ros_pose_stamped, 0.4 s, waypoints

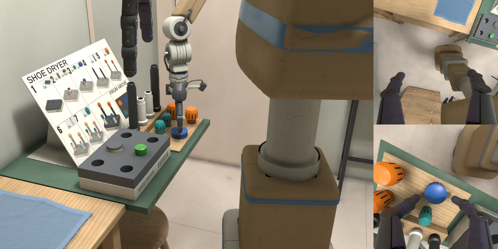R 268 -442 54, 0 0 -100, -13 99 0, 66, tips 0 -41 146, 0 41 147. L 266 222 502, 0 0 -100, 0 -100 0, 126, tips 0 75 146, 0 -74 147. Base. Camera 169 769 666, 5 -89 -45, -100 -6 -1
right_pose: {position: {x: 0.2684, y: -0.4423, z: 0.0537}, orientation: {x: -0.065, y: 0.998, z: 0.001, w: 0.002}}
right_gripper: {position: 0.0655}
right_thumb: {thumb_x: 0.0000, thumb_y: -0.0414, thumb_z: 0.1465}
right_index: {index_x: 0.0000, index_y: 0.0407, index_z: 0.1467}
left_pose: {position: {x: 0.2660, y: 0.2216, z: 0.5022}, orientation: {x: -1.000, y: -0.001, z: 0.001, w: 0.000}}
left_gripper: {position: 0.1261}
left_thumb: {thumb_x: 0.0000, thumb_y: 0.0746, thumb_z: 0.1460}
left_index: {index_x: 0.0000, index_y: -0.0740, index_z: 0.1466}
base: {forward: 0.0000, left: 0.0000, turn_left: 0.000}

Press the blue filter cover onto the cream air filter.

right_pose: {position: {x: 0.2683, y: -0.4413, z: 0.0464}, orientation: {x: -0.065, y: 0.998, z: 0.001, w: 0.002}}
right_gripper: {position: 0.0657}
right_thumb: {thumb_x: 0.0000, thumb_y: -0.0416, thumb_z: 0.1465}
right_index: {index_x: 0.0000, index_y: 0.0412, index_z: 0.1470}
left_pose: {position: {x: 0.2659, y: 0.2216, z: 0.5022}, orientation: {x: -1.000, y: -0.001, z: 0.001, w: 0.000}}
